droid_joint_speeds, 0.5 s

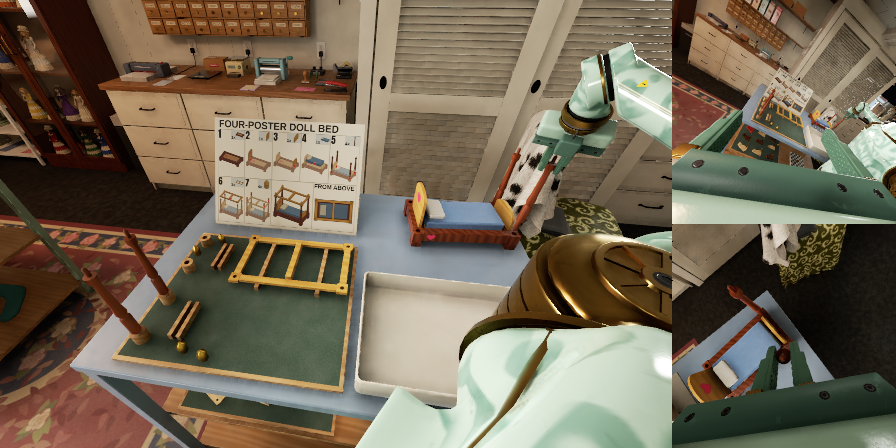R joints 99 123 -80 89 -140 102 14, 153 -785 246, 7 -40 -91, -99 -16 -1, 18. L joints -3 52 56 111 -80 104 -55, 353 404 368, 49 -86 -14, -78 -51 36, 110. Torso joints 318. Base. Head -48 40. Camera 130 -64 544, 51 -57 -64, -74 -67 0

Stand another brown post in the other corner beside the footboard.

[0.02, 0.00, -0.03, -0.02, 0.01, -0.03, 0.00, 1.00, 0.00, 0.00, 0.00, 0.00, 0.00, 0.00, 0.00, 0.00, 0.001, 0.000, 0.000, 0.000, 0.00, 0.00]
